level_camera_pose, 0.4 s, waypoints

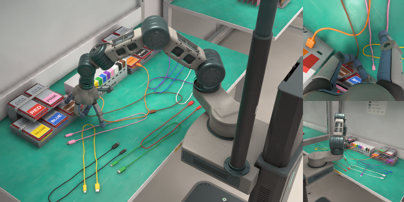R -284 1156 1298, -16 98 8, -57 -2 -82, 0, tips 0 -7 157, 98 0 155, 0 12 158, -99 0 156. Base. Camera 1201, 0 64 77, 100 0 0
R429789575484598508443498418000t500500500i500500500m500500500r500500500 B500500500

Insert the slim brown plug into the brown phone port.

R428788576483598508442497418000t500523484m500464473r499500500
